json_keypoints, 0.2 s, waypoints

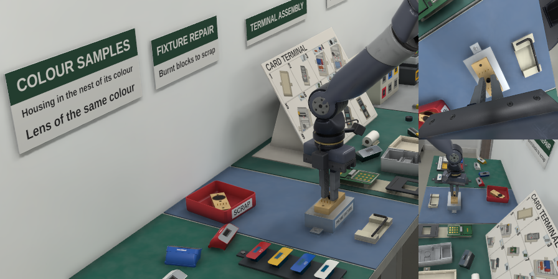R 475 -82 66, -1 0 -100, -94 35 1, 14. Base. Camera 107 1318 792, 40 -84 -37, -91 -40 -7
{"arm": {"points": [475.4, -82.0, 185.6, 490.5, -87.7, 65.5, 458.9, -76.0, 65.7]}, "base": [0.0, 0.0, 0.000]}

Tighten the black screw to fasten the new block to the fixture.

{"arm": {"points": [476.5, -81.8, 185.1, 490.3, -73.8, 65.0, 460.4, -89.4, 65.3]}, "base": [-0.1, -0.1, 0.000]}
